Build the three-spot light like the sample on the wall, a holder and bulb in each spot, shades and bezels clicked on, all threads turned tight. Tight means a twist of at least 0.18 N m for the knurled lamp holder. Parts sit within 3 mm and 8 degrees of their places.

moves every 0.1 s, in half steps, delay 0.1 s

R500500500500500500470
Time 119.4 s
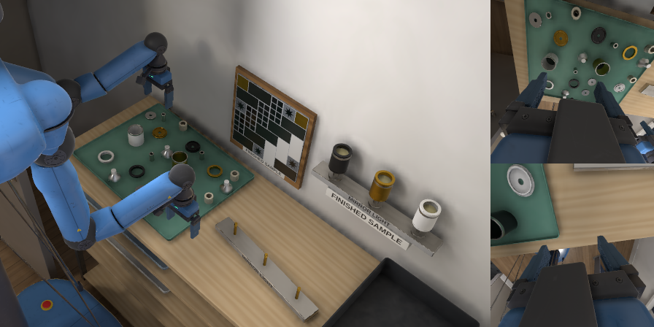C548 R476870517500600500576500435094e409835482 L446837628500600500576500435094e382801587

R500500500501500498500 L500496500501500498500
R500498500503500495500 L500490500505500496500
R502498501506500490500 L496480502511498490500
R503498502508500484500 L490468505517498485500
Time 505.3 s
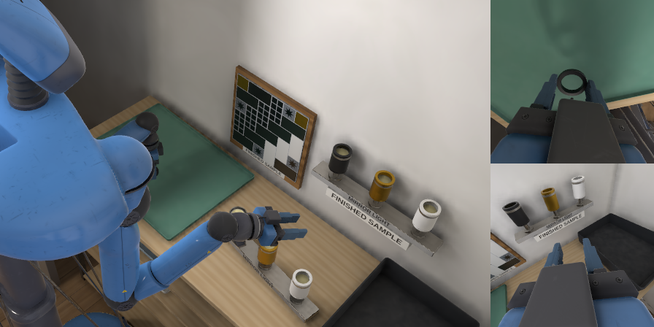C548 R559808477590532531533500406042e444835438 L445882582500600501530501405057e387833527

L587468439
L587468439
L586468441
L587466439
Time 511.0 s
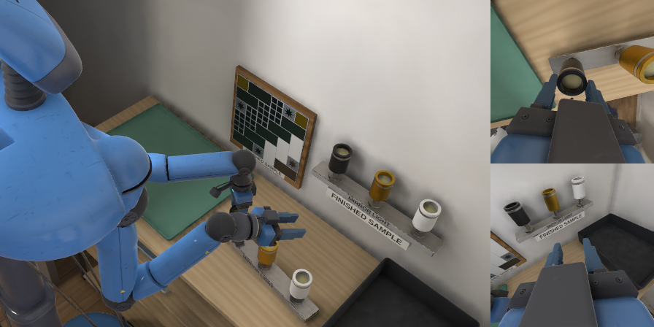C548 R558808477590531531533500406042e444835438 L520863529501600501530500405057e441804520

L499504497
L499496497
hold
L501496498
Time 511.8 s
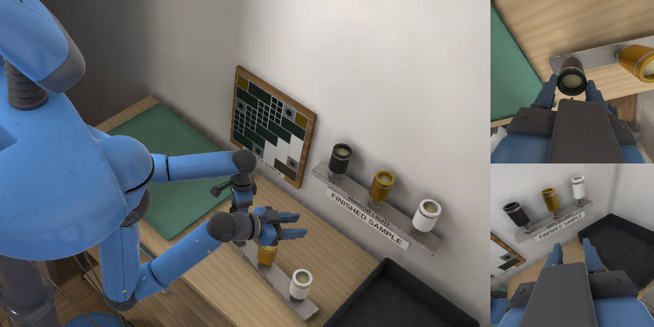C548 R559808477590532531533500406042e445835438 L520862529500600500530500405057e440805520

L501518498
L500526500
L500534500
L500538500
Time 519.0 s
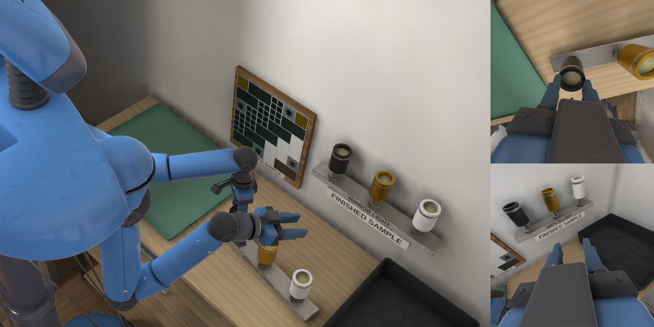C548 R559808477590532531533500406042e445835438 L520860529500600500530500405044e441805520

hold
hold
hold
hold
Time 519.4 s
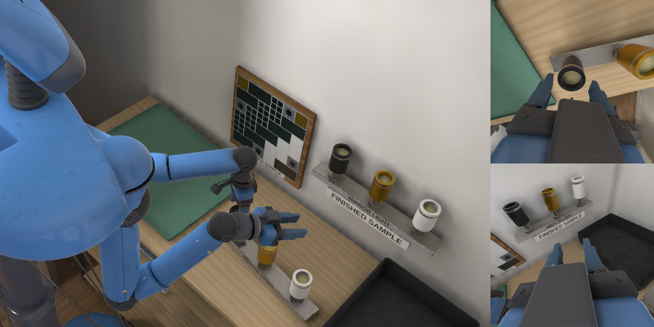C548 R559808477590532531533500406042e444835438 L520860529500600500530500405071e441804520

hold
hold
hold
L499502502
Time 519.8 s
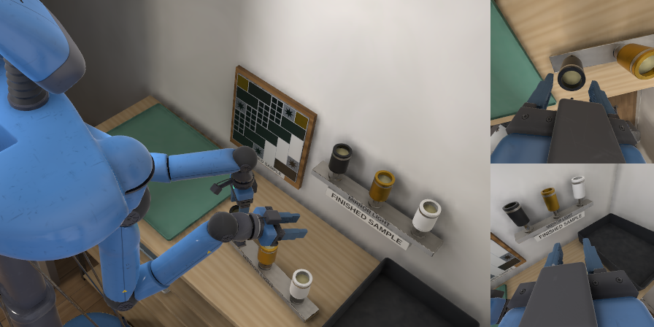C548 R559808477590532531533500406042e444835438 L520859529500600500530500405071e441804520

hold
hold
hold
L498506499
L500514500
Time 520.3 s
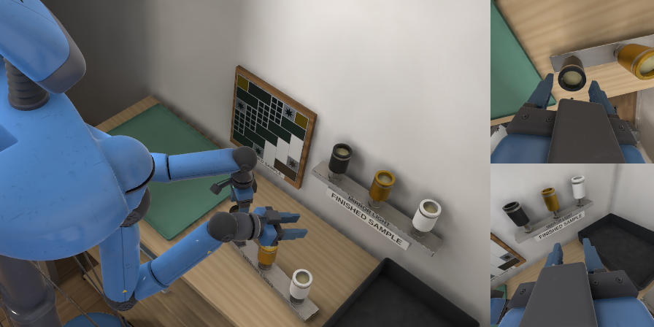C548 R559808477590532531533500406042e444835438 L520860529500600500530500405071e441805520

L500516500
L500514500
hold
hold
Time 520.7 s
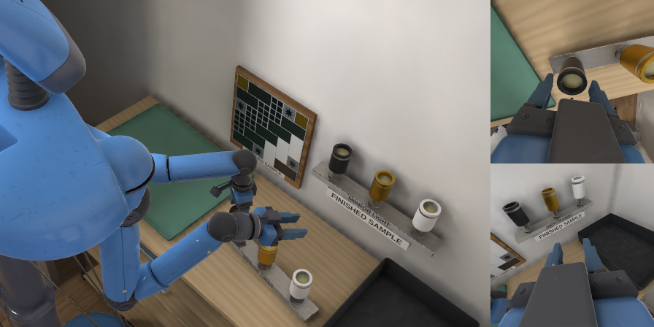C548 R559808477590532531533500406042e444835438 L520863529499600500530500405071e440805520

L500500500501500498473
hold
hold
L500498500
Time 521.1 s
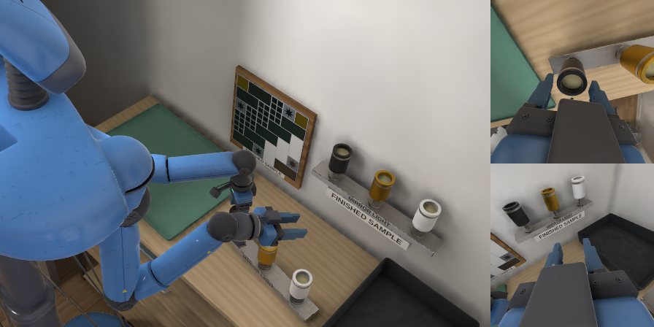C548 R559808477590532531533500406042e444835438 L520863529500600501530500405071e440805520

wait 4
L500496500
hold
L500494500
hold
hold
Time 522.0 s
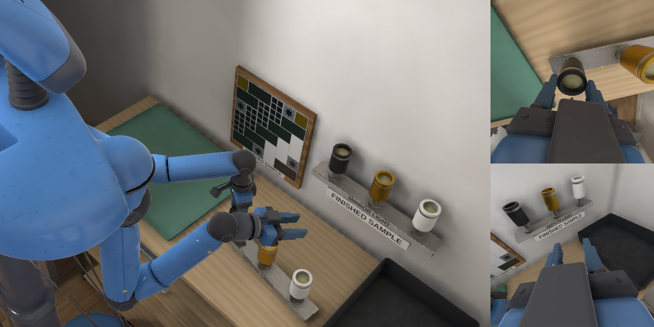C548 R559808478590532531533500406042e444835438 L520863529500600500530500405057e440805520

L500496500500500500515
L500498500
hold
hold
hold
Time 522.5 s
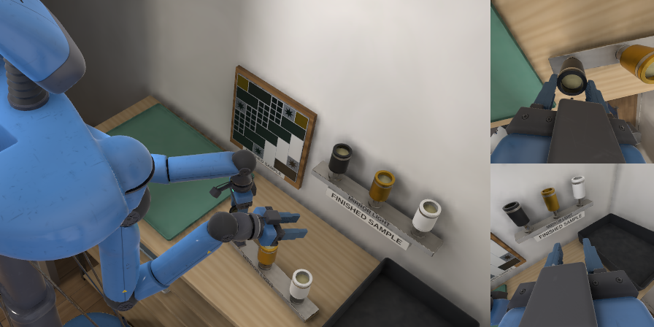C548 R559808477590532531533500406042e444835438 L520863529500600500530500405059e440805520

hold
L498502499
hold
hold
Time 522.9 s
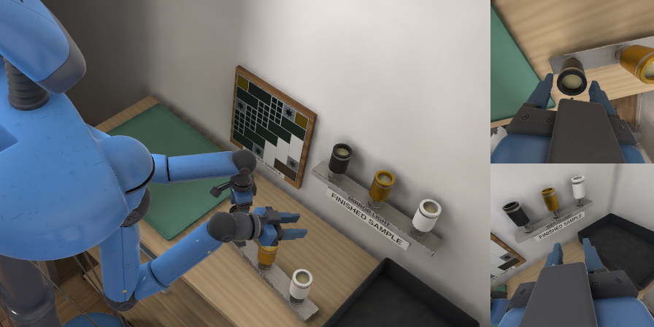C548 R559808477590532531533500406042e444835438 L520863529500600500530500405072e440805520

hold
L497488501501500498500
L494476506502498497500
L481466514506494494500
L466462528510490492500
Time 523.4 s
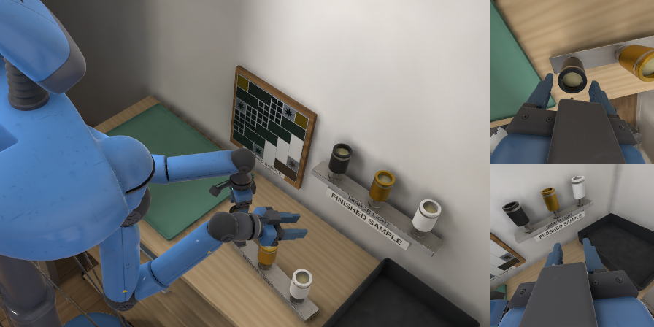C548 R559808477590532531533500406042e444835438 L519861529502600501530501405072e439806520

L446464544513486487500
L431468556517484485513
L421470561519484486500
L418468564520482484500
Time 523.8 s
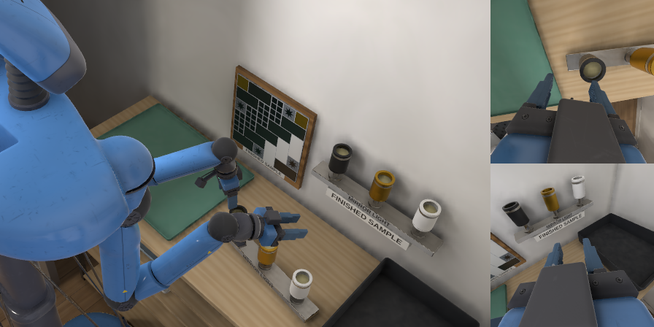C548 R559808477590532531533500406042e444835438 L509853538510599511540506408072e427817520

L418468564518482483500
L417470566518482483500
L417470566520484484500
L418468564520484484500
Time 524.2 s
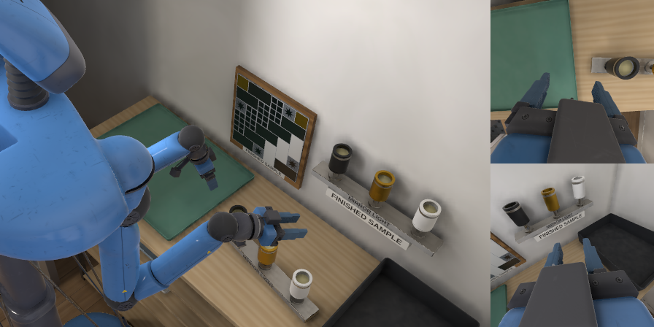C548 R559808477590532531533500406042e444835438 L491846552521594526553512416085e410827521

L418466564520482484500
L417468566519482486500
L417468566520482484500
L418466564520482484500
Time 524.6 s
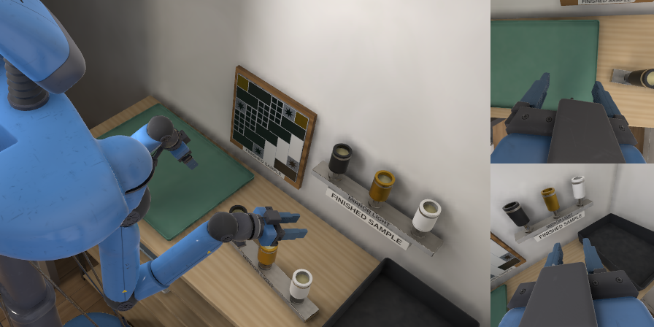C548 R559808477590532531533500406042e444835438 L473839567528586542564516425085e394833520

L418466564520482484500
L417466566520482484500
L417466563520482484500
L417466563518482483500
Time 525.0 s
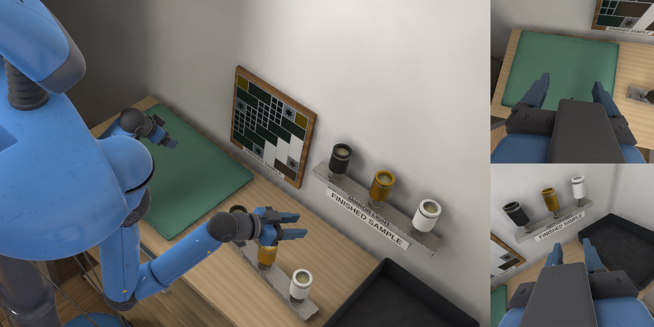C548 R559808477590532531533500406042e444835438 L455831581531575558576517437085e380835517

L417466563518482483500
L417466563520482484500
L417464563520482484500
L415464562520482484500
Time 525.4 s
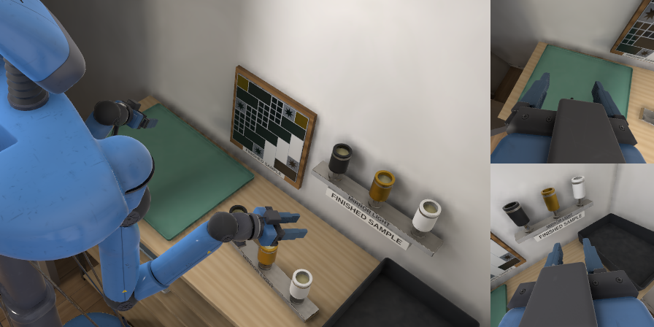C548 R559808477590532531533500406042e444835438 L437824595532563571585514450085e370835511

L415464562521482482500
L417466563520482484500
L415466562518482483500
L419466560518484483500
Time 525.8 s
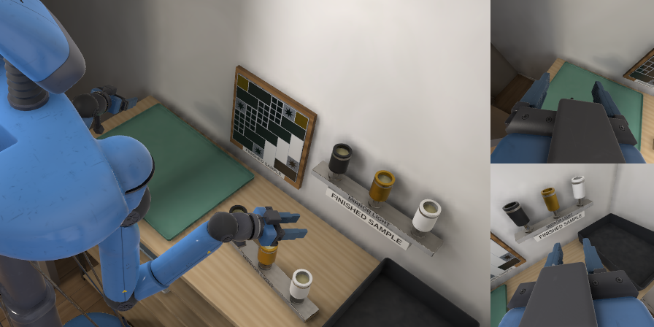C548 R559808477590532531533500406042e444835438 L418816609529547583593509463085e368835505

L429470552516486486500
L441476543514488490500
L459482531510490492500
L476490518506494494500
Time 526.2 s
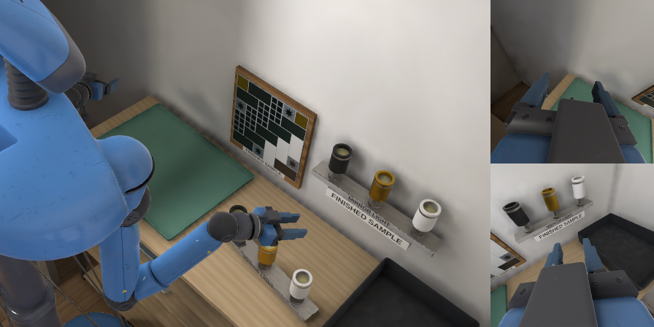C548 R559808477590532531533500406042e444835438 L402809620524535591596502474085e370835504

L490494508
hold
hold
hold
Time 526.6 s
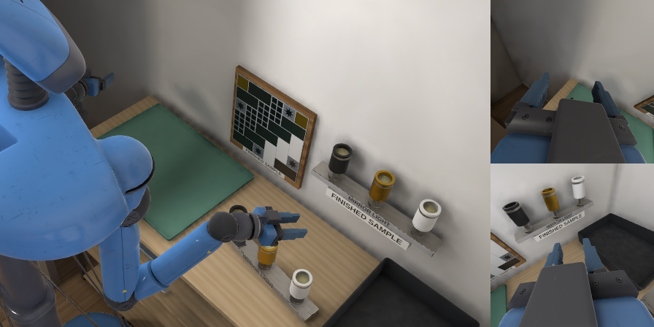C548 R559808477590532531533500406042e444835438 L399808623523531592597500476085e371835505

hold
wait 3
R502500489500502500500 L500500500
R506500473500506500500
R509498449500514500500 L500500500
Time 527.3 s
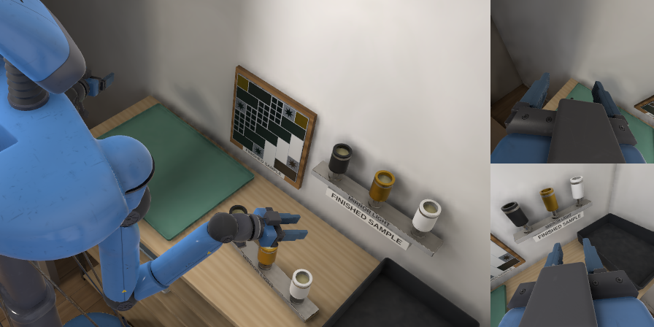C548 R560808476590532530532500405042e444835438 L399808623523532592597500476085e371835505

R514498426500520500500
R517500404500524500500
R520500391500528500540
R518500398500528500540
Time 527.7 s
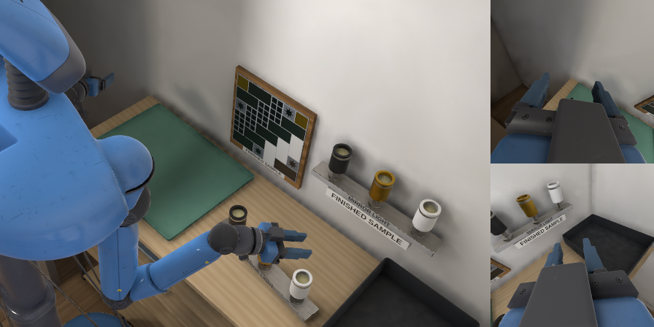C548 R562808458593532516517500401042e443835439 L399808623523532592597500476085e371835505

R515500414500524500540
R510500440500516500540
R506500466500510500500
R503500485
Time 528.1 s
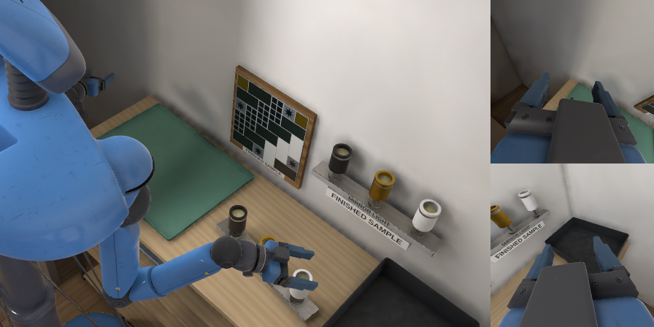C548 R565808442595532502502500400086e444835440 L399808623523532592597500476085e371835505

hold
R500498500
hold
hold
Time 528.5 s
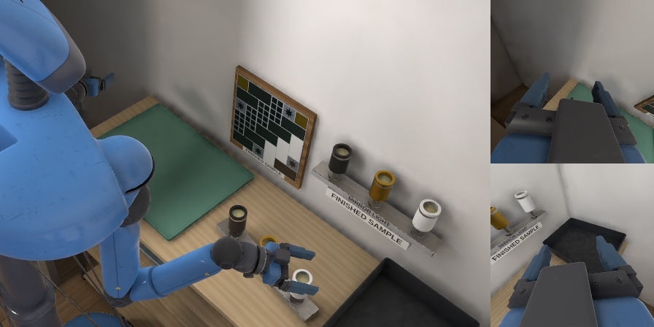C548 R565808441595532501501500400090e444835440 L399808623523532592597500476085e371835505

hold
hold
hold
hold
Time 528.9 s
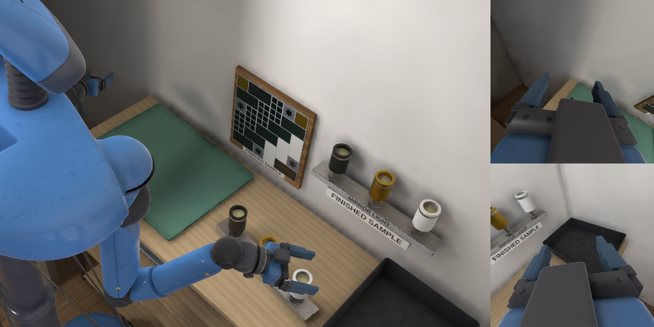C548 R565808441595532501501500400090e444835440 L399808623523532592597500476085e371835505

done
